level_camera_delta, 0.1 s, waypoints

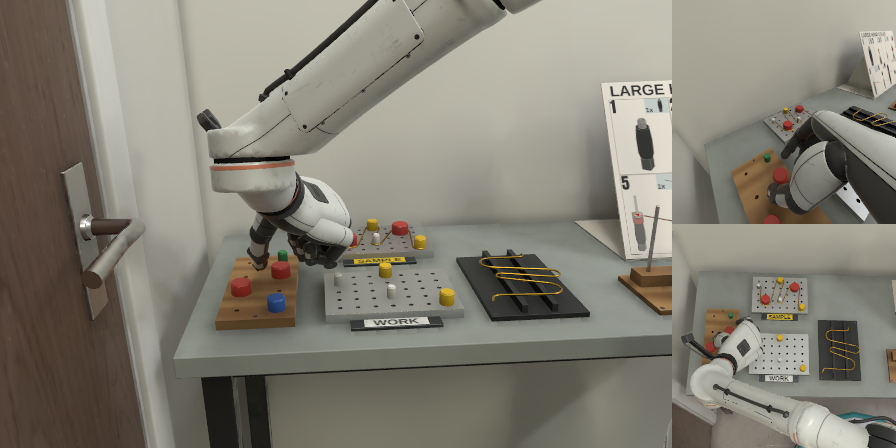R -92 323 791, -37 81 46, 78 0 62, 30, tips 21 31 177, 21 102 179, 9 62 105, -14 57 94, -30 56 84. Camera 1196, -1 33 94, 100 3 0

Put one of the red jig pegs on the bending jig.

R501505501500500500493t500505500i500494500m500500499r500500500l500500499
